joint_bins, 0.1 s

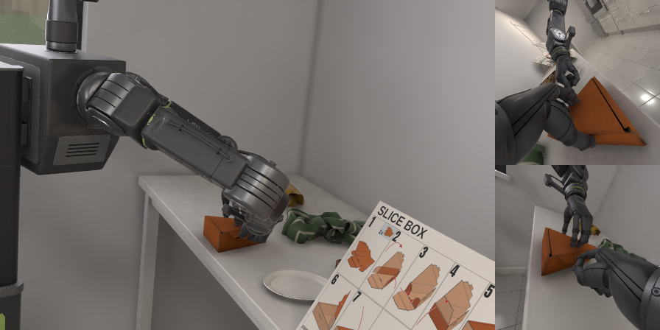R joints 50 61 -84 104 79 -16 6, 474 -160 893, -2 40 -92, 82 53 21, 0, tips 28 66 80, 24 93 102, 5 34 53, -8 32 49, -19 32 46. L joints 82 10 -118 56 -22 50 85, 531 -48 917, -5 -18 -98, 26 95 -19, 66, tips 12 -2 105, 18 -79 106, 3 -82 105, -10 -74 102, -23 -75 92. Torso joints 802. Base. Camera -607 -1320 1469, 66 72 -23, 75 -66 10

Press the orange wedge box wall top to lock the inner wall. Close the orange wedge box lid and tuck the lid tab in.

122 126 133 125 151 131 104 0 128 128 128 128 128 128 128 128 128 128 128 128 128 128 128 128 128 128 128 128 128 128 199 128 128 128 128 128 128 128 128 128 128 128 128 128 128 128 128 128 128 128
